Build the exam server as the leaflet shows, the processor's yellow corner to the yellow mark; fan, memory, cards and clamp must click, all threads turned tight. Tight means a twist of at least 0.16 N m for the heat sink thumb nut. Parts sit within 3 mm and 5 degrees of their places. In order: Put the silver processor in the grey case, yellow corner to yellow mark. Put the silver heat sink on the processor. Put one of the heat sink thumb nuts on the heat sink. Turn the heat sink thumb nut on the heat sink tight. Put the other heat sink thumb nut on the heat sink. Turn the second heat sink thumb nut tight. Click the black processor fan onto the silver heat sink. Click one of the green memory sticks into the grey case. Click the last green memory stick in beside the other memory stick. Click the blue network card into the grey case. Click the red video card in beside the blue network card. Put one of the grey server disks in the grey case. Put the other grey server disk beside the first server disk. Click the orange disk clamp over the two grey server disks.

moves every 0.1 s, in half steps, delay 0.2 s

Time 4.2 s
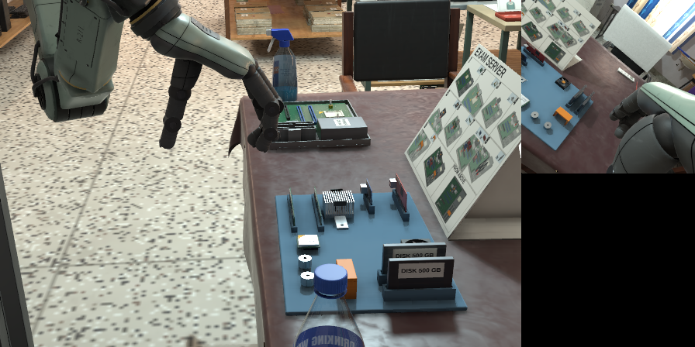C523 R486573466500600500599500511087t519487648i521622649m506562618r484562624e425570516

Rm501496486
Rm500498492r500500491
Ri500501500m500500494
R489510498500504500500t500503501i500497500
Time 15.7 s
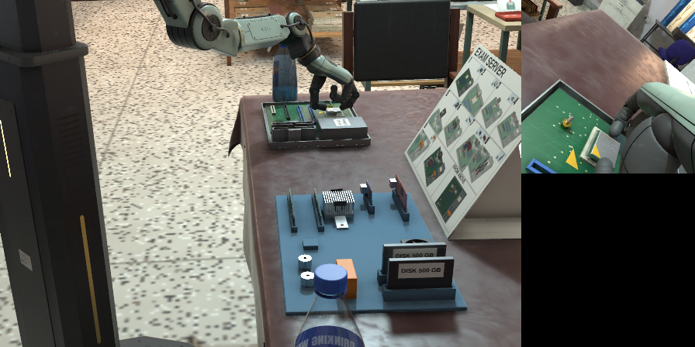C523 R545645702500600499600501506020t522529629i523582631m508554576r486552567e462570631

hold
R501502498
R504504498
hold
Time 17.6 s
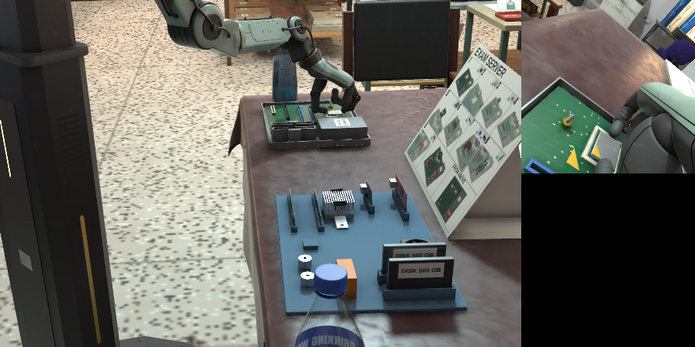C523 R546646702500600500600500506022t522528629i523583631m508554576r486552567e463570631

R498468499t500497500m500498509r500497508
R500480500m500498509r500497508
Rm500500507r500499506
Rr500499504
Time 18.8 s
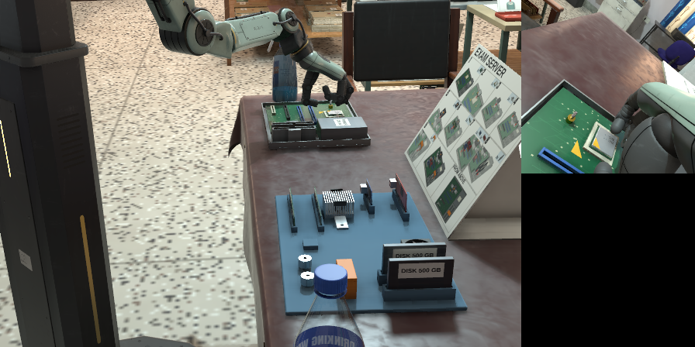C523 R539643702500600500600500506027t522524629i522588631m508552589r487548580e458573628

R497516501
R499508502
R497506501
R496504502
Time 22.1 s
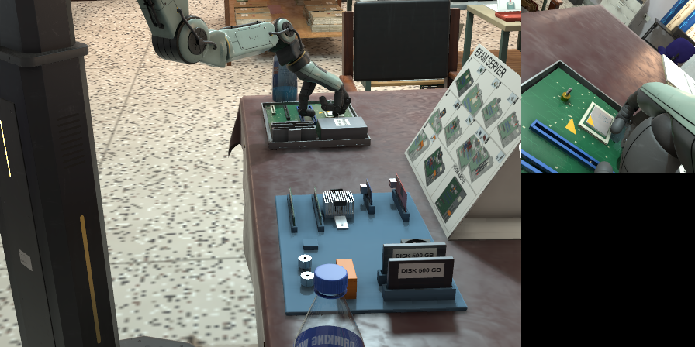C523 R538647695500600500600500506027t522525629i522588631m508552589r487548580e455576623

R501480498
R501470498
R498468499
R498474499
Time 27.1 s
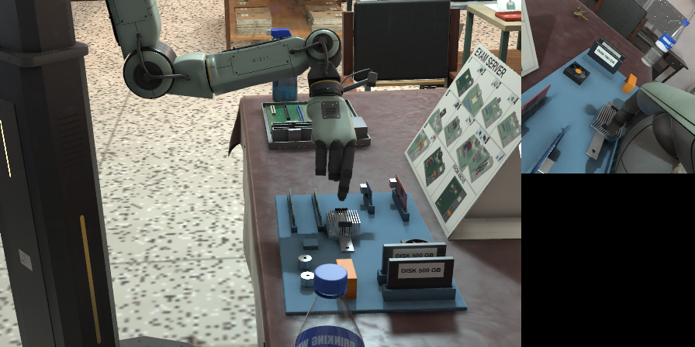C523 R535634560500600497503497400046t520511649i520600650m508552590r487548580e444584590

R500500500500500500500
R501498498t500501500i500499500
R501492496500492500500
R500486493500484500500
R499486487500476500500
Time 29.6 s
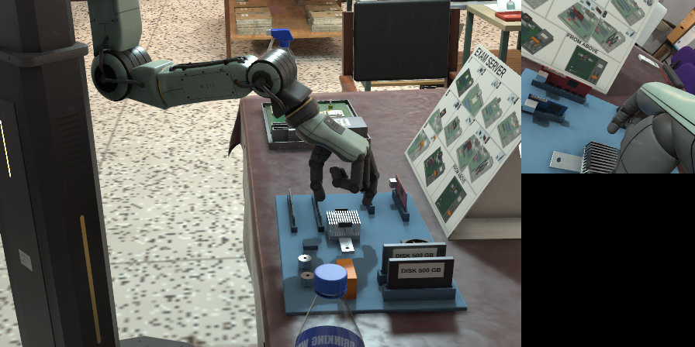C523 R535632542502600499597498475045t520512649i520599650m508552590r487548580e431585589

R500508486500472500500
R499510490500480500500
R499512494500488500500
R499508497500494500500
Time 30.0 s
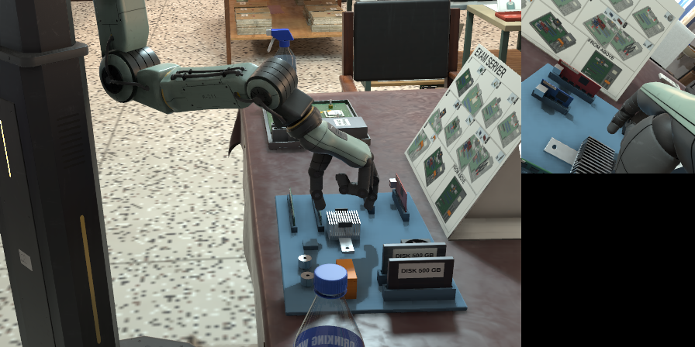C523 R535634538502600500600498500045t520512649i520599650m508552590r487548580e435584585

hold
hold
R502514501
R502528501t500502500i500498500
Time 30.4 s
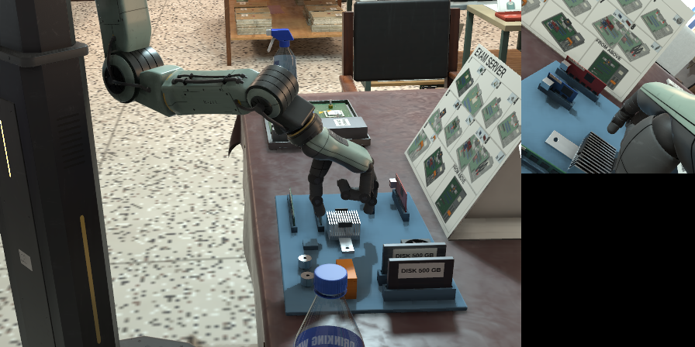C523 R535635538502600500600498503045t520512649i520599650m508552590r487548580e436584585

R500530500t500505500i500495500
R500524500i500495500
R499514502t500505500i500495500
Rt500504500i500495500
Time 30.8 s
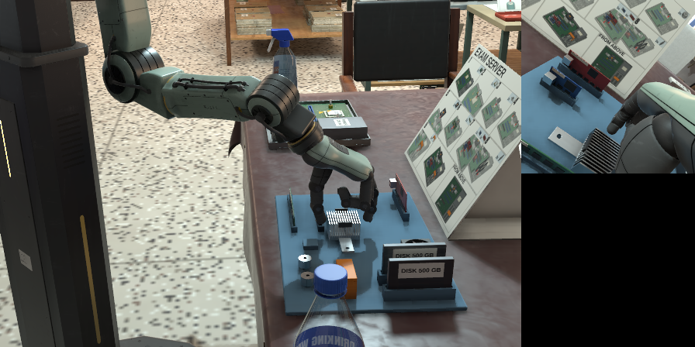C523 R535641538502600500600498502041t520515649i520596650m508552590r487548580e436584585

R500500500t500499500i500495500
Ri500495500
Rt499500500i500499500
Rt500512499i501490499m500500498r500500498
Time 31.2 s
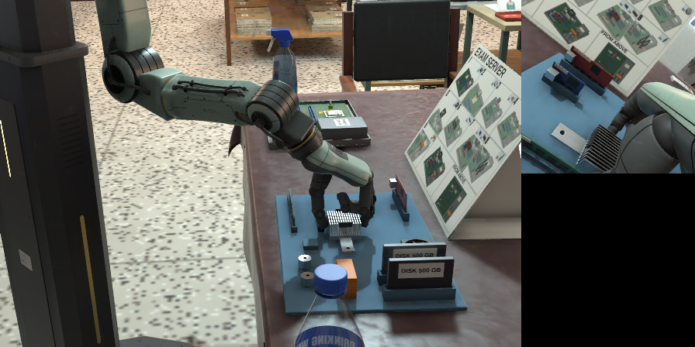C523 R535642538502600500600498502036t520516649i520590650m508552590r487548580e436584585

Rt501523497i502481496m500499496r500500496
Rt502529494i503473493
Ri504474493m500500496r500500496
Rt502530494i504472493m500500496r500500497
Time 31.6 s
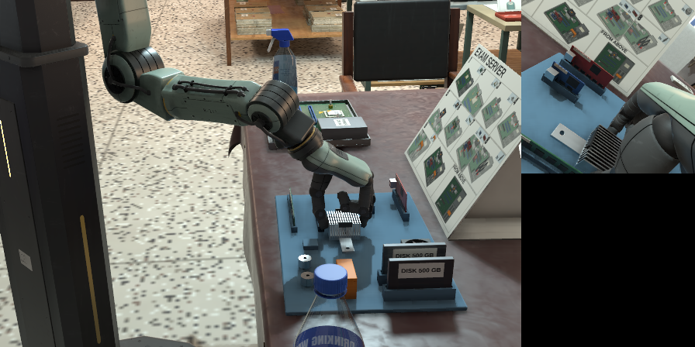C523 R535642538502600500600498502031t519520649i519588650m508551586r487548576e436584585

R500496500t502529494m500500496r500500497
R499480502m500500496r500500497
R500464507
R502456533m500500496r500501497
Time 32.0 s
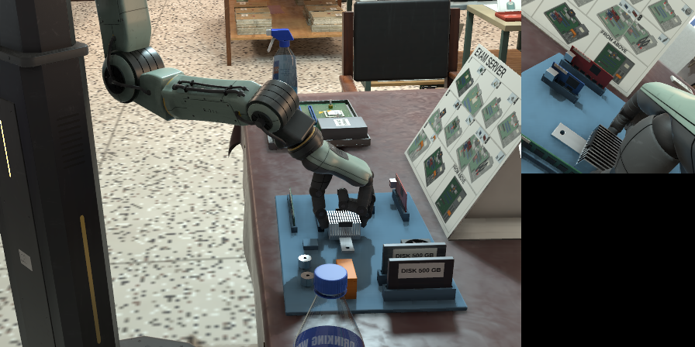C523 R535640538502600500600498502031t519520649i519588650m508552582r487548573e436584585

R504456563
R505466585m500501497r500501497
R508474599
R507480604m500502499r500501498
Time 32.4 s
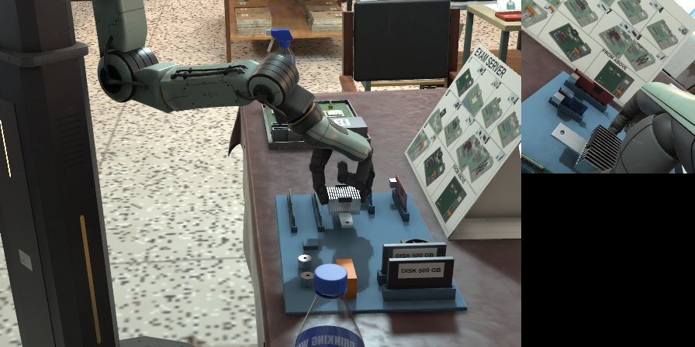C523 R536631553502600499600498502032t519520649i519588650m508552577r487550569e431585589

R507484604
R506488605503498499500
R506490605m500501499r500501499
R508492607
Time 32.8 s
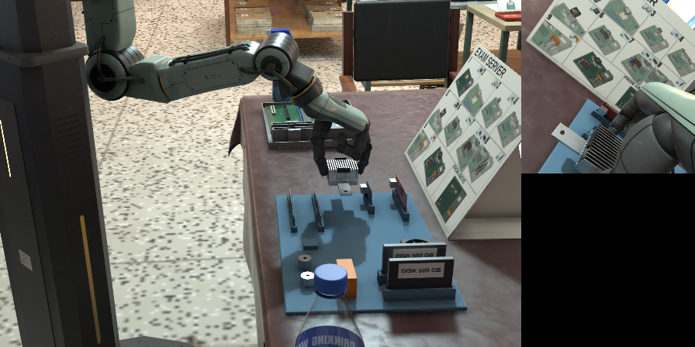C523 R538628577502600500600498503032t519520649i519588650m508554576r487551568e425585592

R508492607501498498500
R506494605
R506496605
R508496607
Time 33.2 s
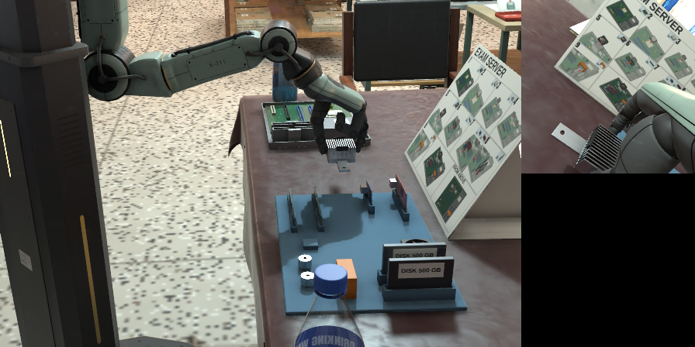C523 R539626598503600499600497503033t519520649i519588650m508555576r487551567e423585590

R508496607502498501500
R508496607
R507498604
R508498607503498499500
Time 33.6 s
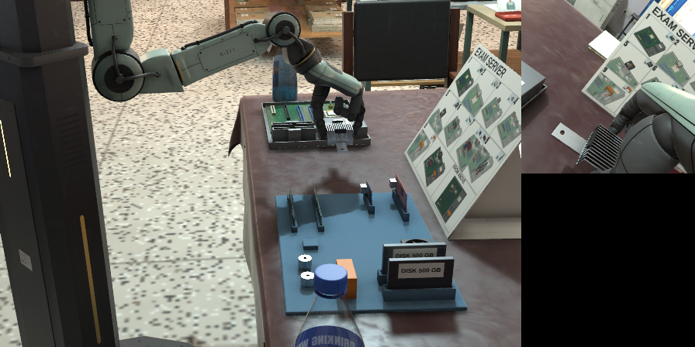C523 R541626625503600499600498504033t519520649i519588650m508555576r487551567e429585590

R508498607
R506500605
R506500605
R508500607
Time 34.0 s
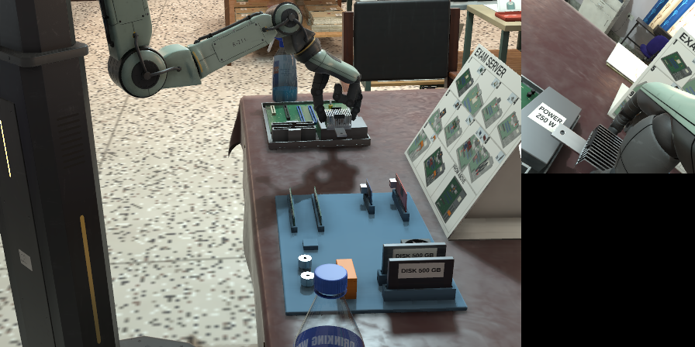C523 R543626649503600499600497504033t519520649i519588650m508555576r487551567e439584596

R508502607502498501500
R506502605
R507502604
R508502607
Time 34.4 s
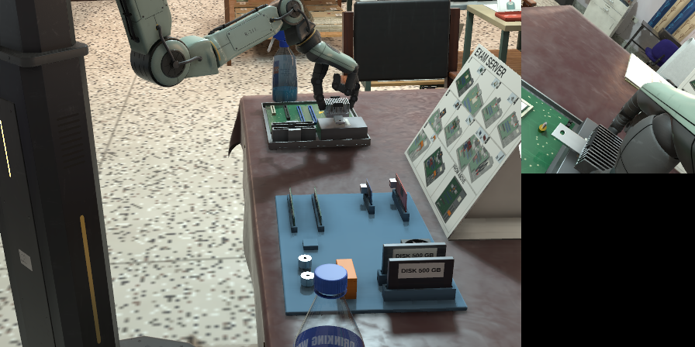C523 R544627670502600499600498505033t519520649i519588650m508555576r487551567e449581608

R507504604
R506506598501498498500
R506508588
R504512563
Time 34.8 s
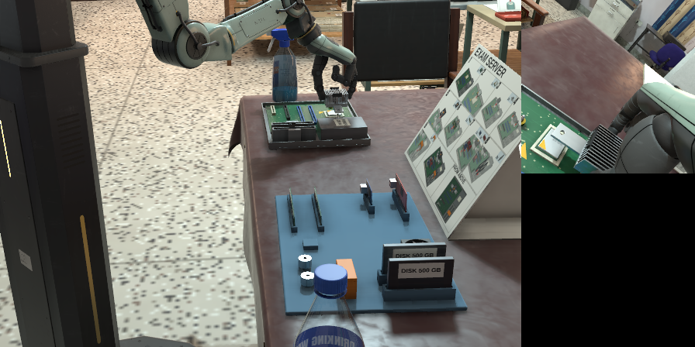C523 R546629696503600499600497506033t519520649i519588650m508555576r487551567e458575622

R503514536
R501508513
hold
Rt501529494
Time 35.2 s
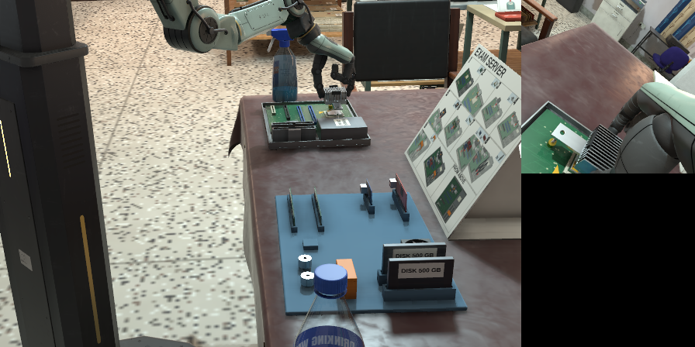C523 R546631703503600500600497506033t519520649i519588650m508555576r487551567e461571630

R500500500
hold
hold
R500498500502498501500
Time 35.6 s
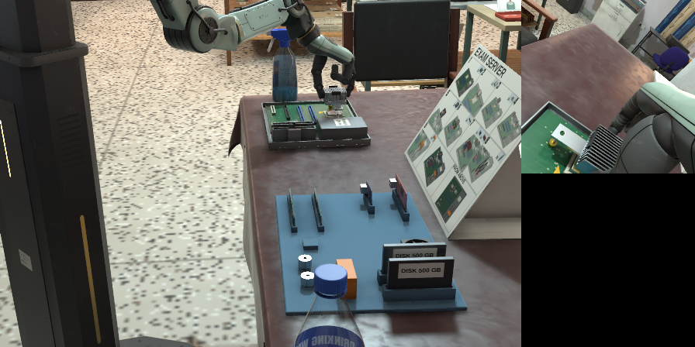C523 R546631703503600500600497506033t519520649i519588650m508555576r487551567e461571629

R500502500
R501506498501498503500
R500510500
R500510500
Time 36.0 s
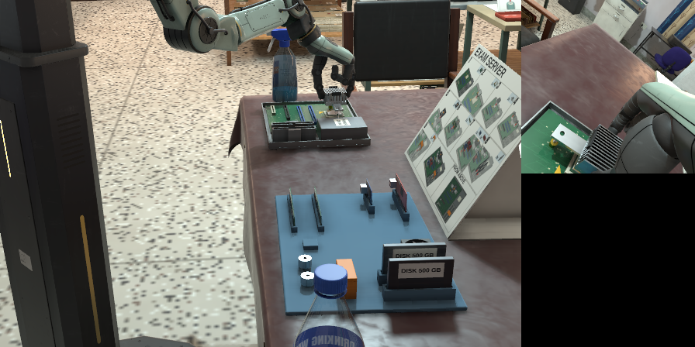C523 R546632703502600501600498507033t519520649i519588650m508555576r487551567e461572629

R500510500
R500510500
R500510500
hold
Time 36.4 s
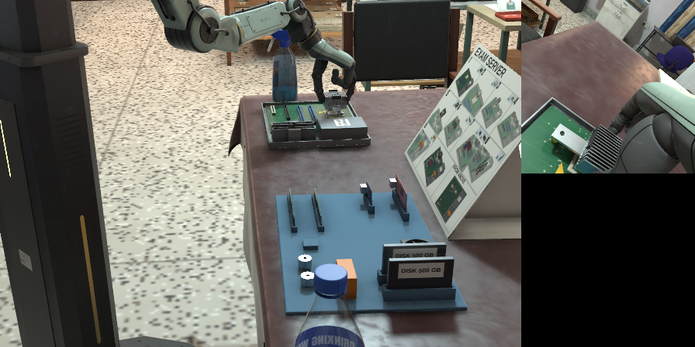C523 R547634703501600501600499507033t519520649i519588650m508555576r487551567e461571629

R498504499
hold
R499502497
R499502497
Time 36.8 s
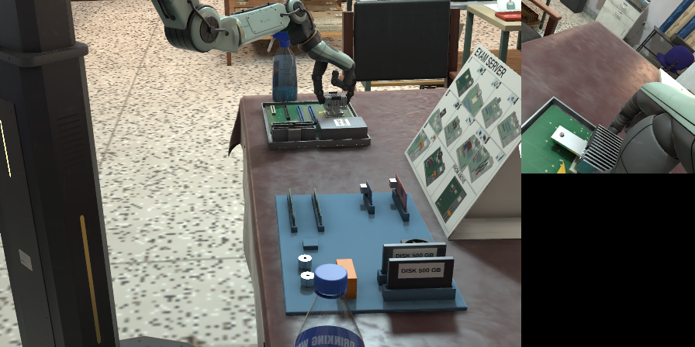C523 R546635703501600501600498507033t519520649i519588650m508555576r487551567e461571630

R499510497
R499516497
R499518497
R499522497500500500500
hold
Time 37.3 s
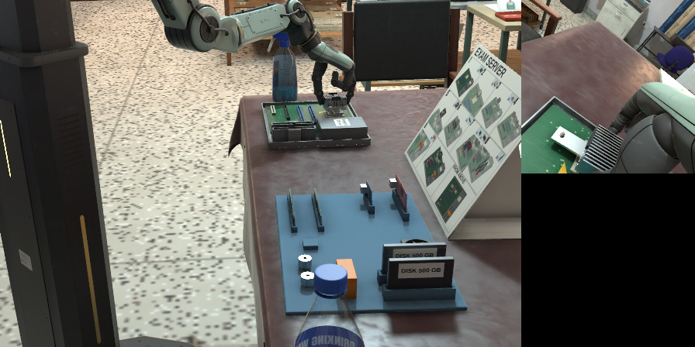C523 R546636703501600501600498507033t519520649i519588650m508555576r487551567e462571630

R500502500
hold
hold
Rt501515498i502485498
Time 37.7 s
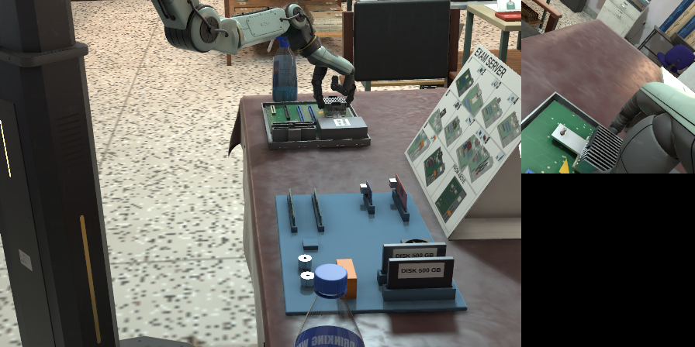C523 R546638703502600501600498507033t519520649i519588650m508555576r487551567e461571630

R500500500t500501500i500500501
Rt500499500i500501500
hold
Rt500499500i500500499
hold
Rt500496500i500505500m500500501r500500501
Rt500494500i500509500m500499506r500498506
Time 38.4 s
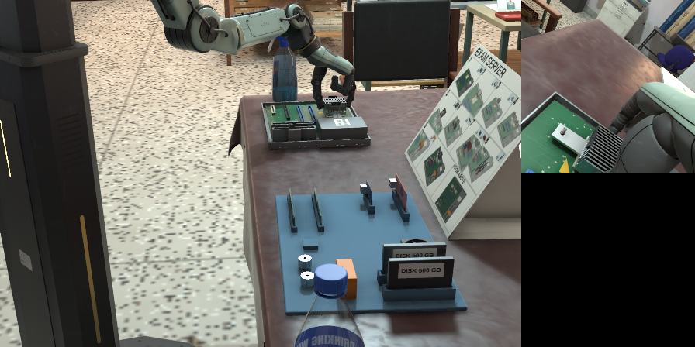C523 R546638703502600501600498507037t519517649i519591650m508555576r487551567e461571629

Rt501496500m500499507r500497508
Rt501499500i501503500m500500507r500497508
R500496500t501501500m500500507r500499506
R500478500i500499500m500499506r500500504
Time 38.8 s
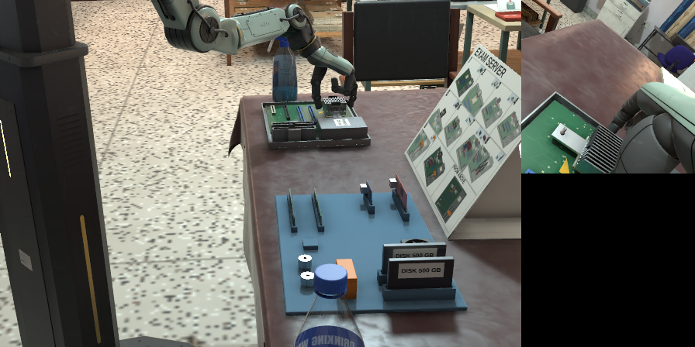C523 R546638703502600501600498507045t519513649i519599650m508554583r487548575e461571629

R501460496t500502500i500498500m500499505r500501503
R497458479t500506500i500495500
R492468458500498500500t500509500i500492500r500500501
R489478430500496500500t500511500i500490500
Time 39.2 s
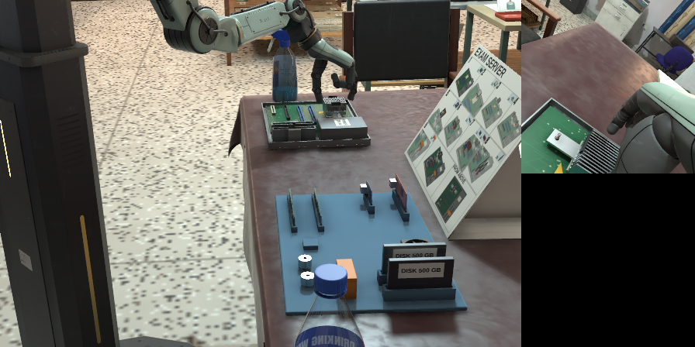C523 R546631700502600501600498508038t520517649i520595650m508553589r487549579e460573627

R486486406499496502500t499511500i500489500
R484492395499496502500t499502500i500497500
R484494395498496499500t500510498i501489498m500500497r500500497
R484498395498496499500t501500500i500499500m500500501r500500501
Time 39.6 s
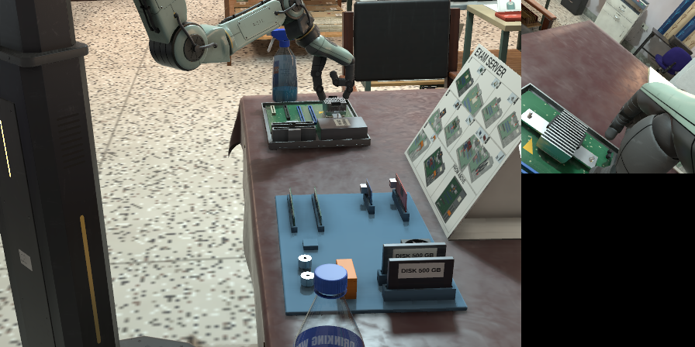C523 R543627682502600501599498511023t519527649i520585650m508553589r487548580e452579613

R484500395499496502500i500501500m500500501r500500501
R483500392499496502500t501508499i501493499m500500499r500500499
R483500392498494499500t500501500i500500501m500500501r500501500
R484502395t500505499i500497500m499500500r500500499
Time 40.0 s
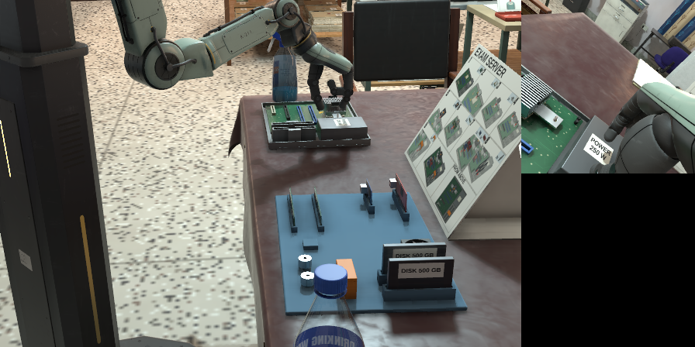C523 R540627659502600501599498514019t520530649i520583649m508553589r487548579e441584599

R483502397499496502500t499496501i499504501m500500501r500500501
R483504397499496502500
R484504395497496501500
R484504395498496499500
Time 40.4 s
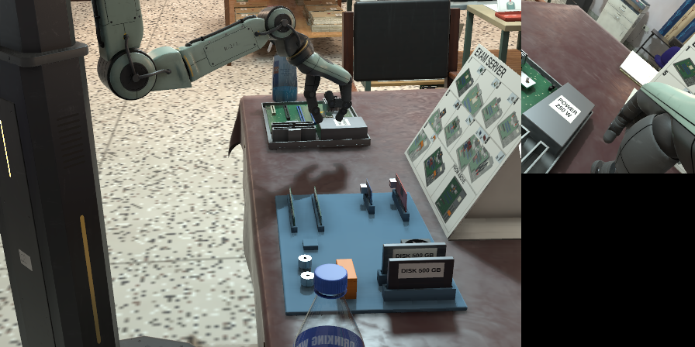C523 R535627632502600501598498518018t520530649i520583650m508552589r487549579e428585590

R484504395498496499500
R484504398499496502500
R485504401499496502500
R486506403497496501500
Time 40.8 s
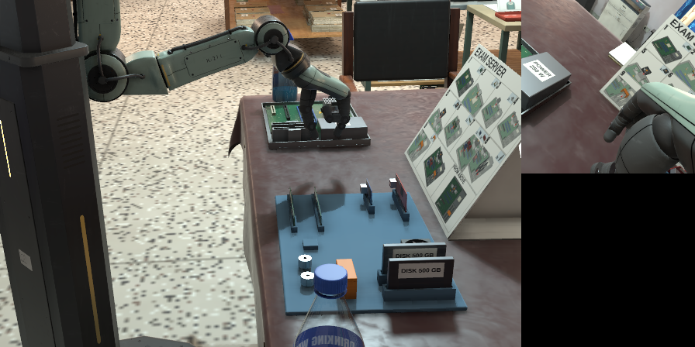C523 R532628612502600502598498521019t519530649i520583650m508552589r487549579e418584589

R486506403498496499500
R484506405
R486506406497498501500
R487506405497496501500
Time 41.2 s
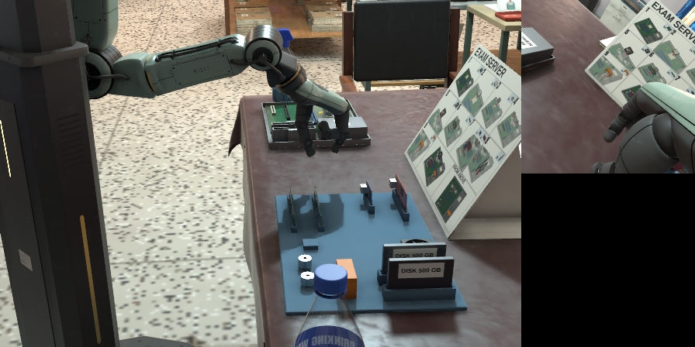C523 R528629587503600502597497524019t519530649i520583650m508552589r487549579e415584593

R487506402497496501500
R485508401498496503500
R484508398498496503500
R484508395499496502500
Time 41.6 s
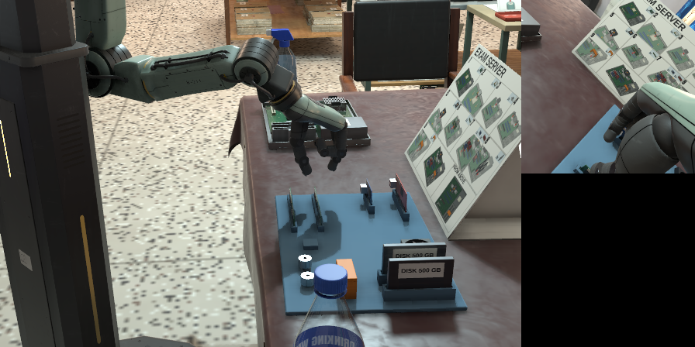C523 R525630565503600502596497528019t519530649i520583650m508552589r487549579e421584595

R485508393499496502500
R485508393497496501500
R486508396497496501500
R486510396498494503500
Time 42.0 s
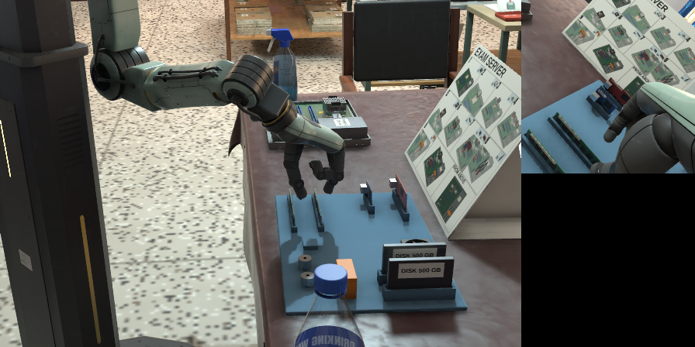C523 R522632544503600502595496531019t519530649i520583650m508552589r487549579e431585589

R486510396
R486510399499496502500
R484512405499496502500
R488514422
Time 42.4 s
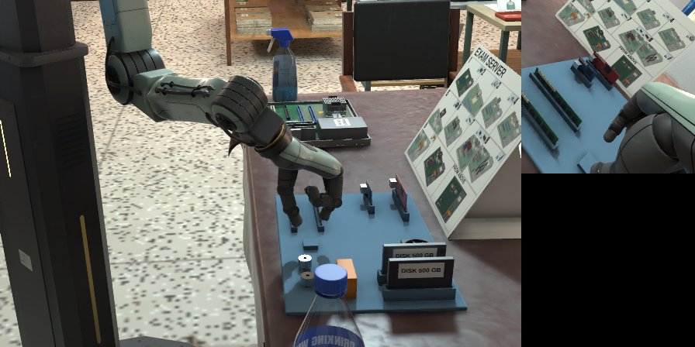C523 R518634521503600502594497535019t519530649i520583650m508552589r487549579e440583575

R493516449499498502500
R496514473
hold
R500502500
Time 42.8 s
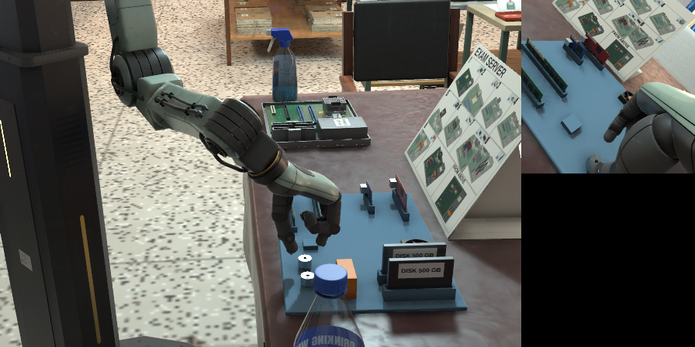C523 R516638508502600502593497536019t519530649i520583650m508552589r487549579e444581565

hold
hold
R500512500
R499526502
